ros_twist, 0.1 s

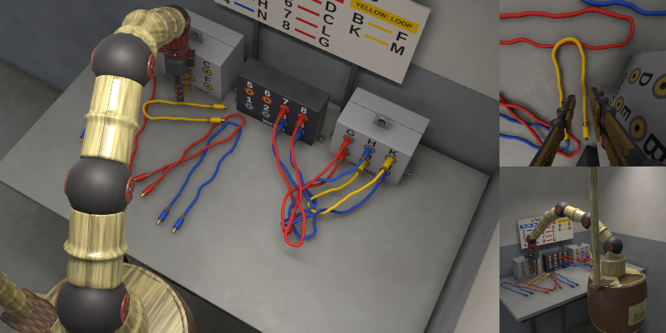R 695 273 76, -1 0 -100, 90 43 -1, 26. Base. Camera -112 -385 1450, 44 23 -87, 50 -86 2

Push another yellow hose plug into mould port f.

twist: {linear: {x: 0.010, y: 0.000, z: -0.135}, angular: {x: 0.00, y: 0.00, z: 0.00}}
gripper: {position: 0.026}
cmd_vel: {linear: {x: 0.000, y: 0.000}, angular: {z: 0.00}}
